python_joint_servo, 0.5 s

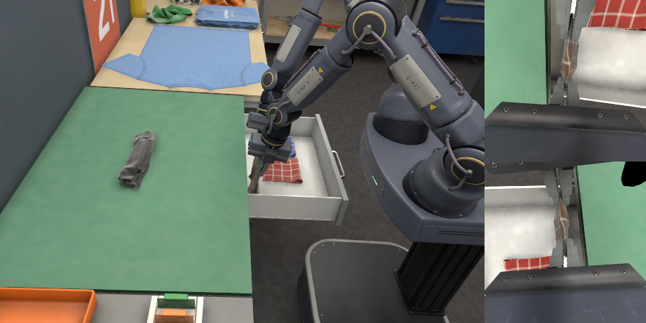R joints 4 50 -5 107 44 20 -143, 472 -122 745, 15 47 -87, 98 0 17, 5. L joints -36 63 -14 97 -14 20 -49, 472 -37 747, 18 -11 -98, -98 0 -18, 4. Torso joints 475. Base. Camera 565 820 1443, -4 -79 -61, -100 -1 7
right.servo_j([0.069, 0.879, -0.094, 1.872, 0.768, 0.345, -2.488])
right.gripper.move(0.005)
left.servo_j([-0.636, 1.095, -0.243, 1.691, -0.247, 0.340, -0.854])
left.gripper.move(0.004)
torso.move(0.475)
base.move(0.000, 0.000, 0.000)

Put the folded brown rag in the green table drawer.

right.servo_j([0.234, 0.931, 0.063, 1.951, 0.794, 0.178, -2.626])
right.gripper.move(0.000)
left.servo_j([-0.687, 1.154, -0.277, 1.770, -0.243, 0.209, -0.802])
left.gripper.move(0.000)
